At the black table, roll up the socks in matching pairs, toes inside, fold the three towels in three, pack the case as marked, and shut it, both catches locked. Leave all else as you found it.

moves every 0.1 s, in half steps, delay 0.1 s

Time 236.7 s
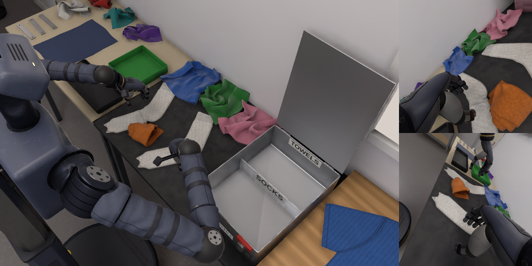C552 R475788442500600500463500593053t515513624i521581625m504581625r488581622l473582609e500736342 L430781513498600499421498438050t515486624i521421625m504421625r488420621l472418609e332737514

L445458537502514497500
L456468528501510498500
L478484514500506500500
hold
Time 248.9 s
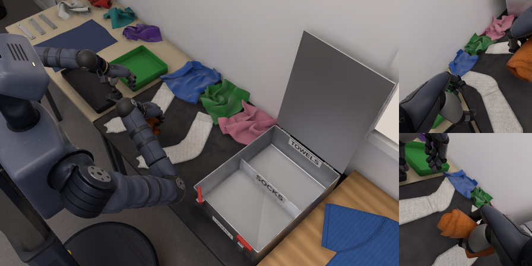C552 R449780481500600500557499582022t515526625i521563626m504563625r487557622l473558609e474759395 L419773520500600500415500448050t515486624i521421625m504421625r488420621l472418609e317723515

R556468451500508500500
R556468451500506500500
R557470450497506500500
R560470449497508500500
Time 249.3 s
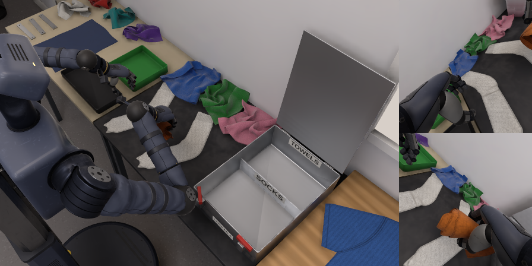C552 R461773470500600501561499579022t515526625i521563626m504563625r487557622l473558609e482757385 L419773520500600500415500448050t515486624i521421625m504421625r488420621l472418609e317723515

R559468451500508500500
R557468450500506500500
R557468450500506500500e531478451
R557468450498506499500e530474450
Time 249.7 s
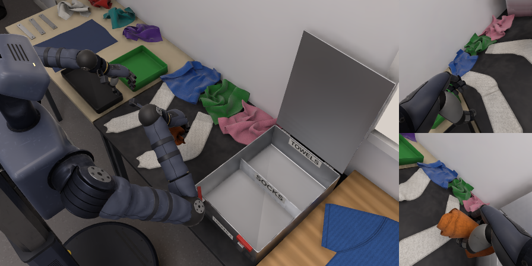C552 R474766459500600501565500576022t515526625i521563626m504563625r487557622l473558609e488754375 L419773520500600500415500448050t515486624i521421625m504421625r488420621l472418609e317723515

R559470451498508499500e525476449
R563480449500508500500e521478439
R567492446500506500500
R568496445500506500500
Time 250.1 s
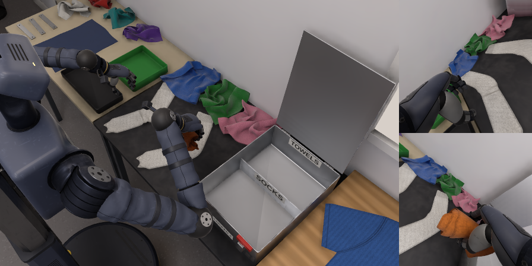C552 R487760449500600500569500572022t515526625i521563626m504563625r487557622l473558609e494749363 L419773520500600500415500448050t515486624i521421625m504421625r488420621l472418609e317723515

R569496443500508500500
R569496443500508500500
R568498445500508500500
R568496445500506500500
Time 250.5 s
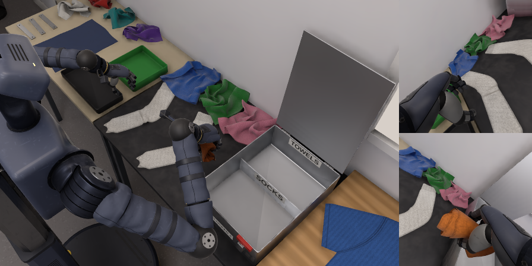C552 R501760437500600500573500569022t515526625i521563626m504563625r487557622l473558609e496745347 L419773520500600500415500448050t515486624i521421625m504421625r488420621l472418609e317723515

R568496445500506500500
R569496443500508500500
R568496445498508499500
R568496445498508499500
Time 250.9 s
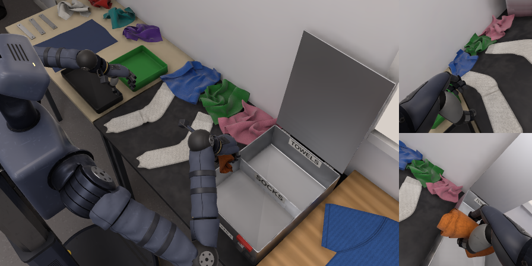C552 R516759425500600500576500565022t515526625i521563626m504563625r487557622l473558609e496738333 L419773520500600500415500448050t515486624i521421625m504421625r488420621l472418609e317723515

R568496445500506500500
R569496443500506500500
R568500445501506498500
R558518448501506498500
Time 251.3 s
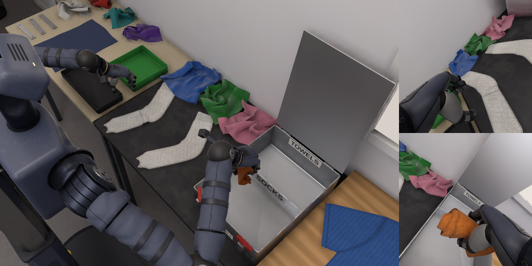C552 R531758414500600500579500561022t514526625i521563626m504563625r487557622l473558609e494730322 L419773520500600500415500448050t515486624i521421625m504421625r488420621l472418609e317723515

R548536448
R543544449500502500500e486470464
R543546449
R544546450500502500500
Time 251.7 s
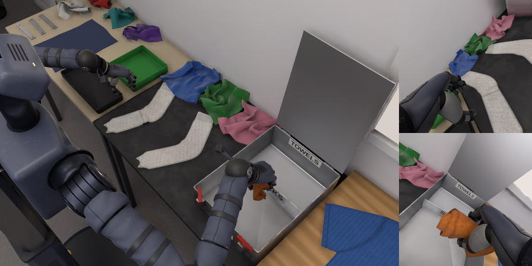C552 R542764403500600500580500559022t514526625i521563626m504563625r487557622l473558609e492724314 L419773520500600500415500448050t515486624i521421625m504421625r488420621l472418609e317723515

R539546454
R525546471
R510548490
R500548500
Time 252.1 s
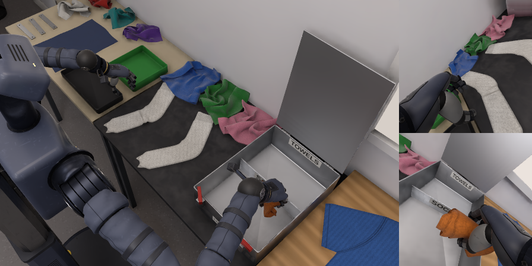C552 R550774394500600500581500559022t514526625i521563626m504563625r487557622l473558609e490721310 L419772520500600500415500448050t515486624i521421625m504421625r488420621l472418609e317723515

R499546502
R497546500
R498546499
R500546500
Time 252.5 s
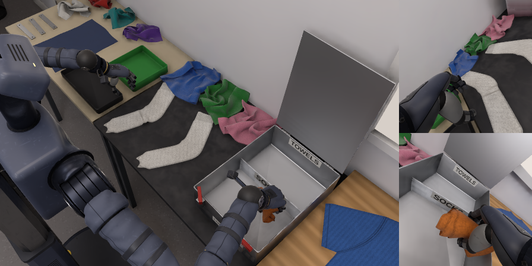C552 R550784394500600500581500559022t514526625i521563626m504563625r487557622l473558609e488727311 L419773520500600500415500448050t515486624i521421625m504421625r488420621l472418609e317723515

R500542500
R500528500
hold
hold
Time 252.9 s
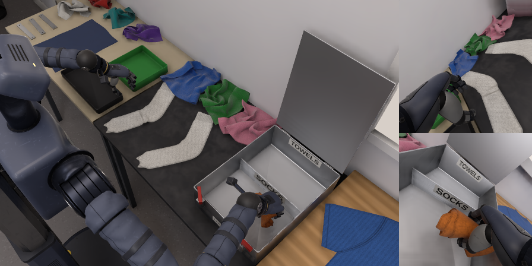C552 R550793394500600500581500559022t514526625i521563626m504563625r487557622l473558609e487731313 L419773520500600500415500448050t515486624i521421625m504421625r488420621l472418609e317723515

hold
hold
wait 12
R500518500
R500536500
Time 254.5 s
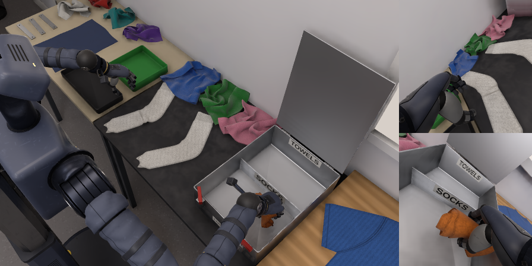C552 R550793394500600500581500559022t514526625i521563626m504563625r487557622l473558609e487731313 L419773520500600500415500448050t515486624i521421625m504421625r488420621l472418609e317723515

R497546500
R500546500
R500546500
R500542500
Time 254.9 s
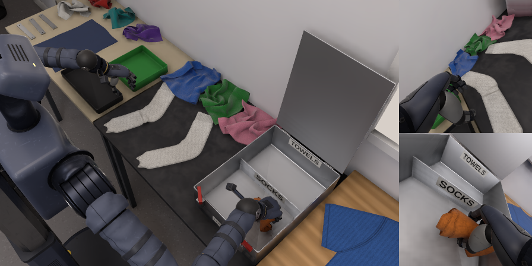C552 R550803394500600500581500559022t514526625i521563626m504563625r487557622l473558609e486736315 L419773520500600500415500448050t515486624i521421625m504421625r488420621l472418609e317723515

R500526500
hold
hold
hold
hold
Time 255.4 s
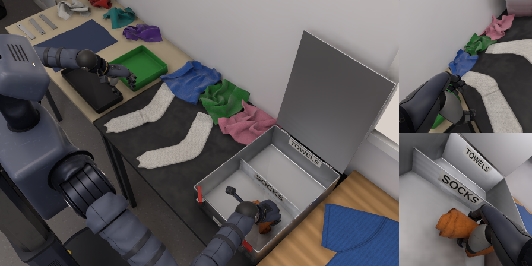C552 R550807394500600500581500559022t514526625i521563626m504563625r487557622l473558609e485739316 L419773520500600500415500448050t515486624i521421625m504421625r488420621l472418609e317723515

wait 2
Rt500501500i500501501m500502501r500503500l499503501
Rt500488501i500515502m500515502r500515502l497516502
Rt500475500i500527501m500530501r500529502l497529500
Rt501473499i500527499m500525500r501532500l500530497
Rt501480498i500520498m500520498r501521498l501519496
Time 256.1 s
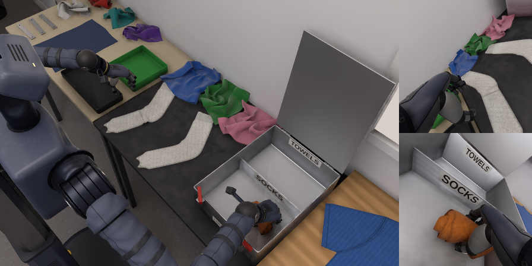C552 R550807394500600500581500559061t514508626i521584628m504585627r487579625l470581611e485739316 L419773520500600500415500448050t515486624i521421625m504421625r488420621l472418609e317723515

Rt500491498r501511498l502513495
Rt500497499m500505499r500507498
hold
hold
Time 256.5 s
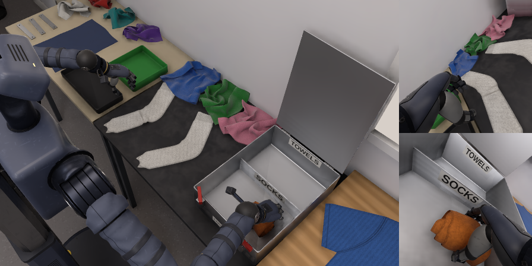C552 R550807394500600500581500559088t515495624i521598626m504598625r488597622l472597606e485739316 L419773520500600500415500448050t515486624i521421625m504421625r488420621l472418609e317723515

hold
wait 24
R500496500t500493499i500508498m500508500r500508500l500507496
R500490500
R500486500i500505499
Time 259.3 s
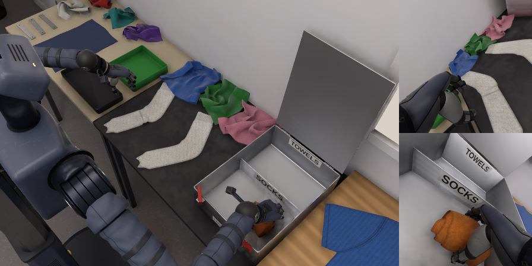C552 R550807394500600500581500559096t515490624i521603625m504603626r488604622l472600604e485739316 L419773520500600500415500448050t515486624i521421625m504421625r488420621l472418609e317723515

R498488499i500502500
R498488499
R500488500
hold
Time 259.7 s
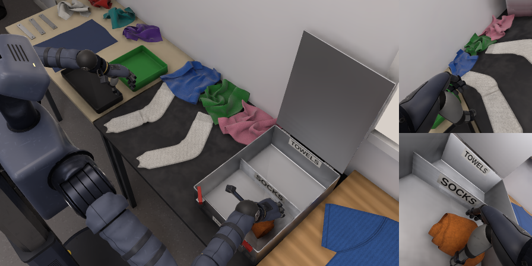C552 R550804394500600500581500559096t515488623i521606624m504606625r488606622l473602603e485738315 L419773520500600500415500448050t515486624i521421625m504421625r488420621l472418609e317723515

hold
hold
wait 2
R500482500
R500466500
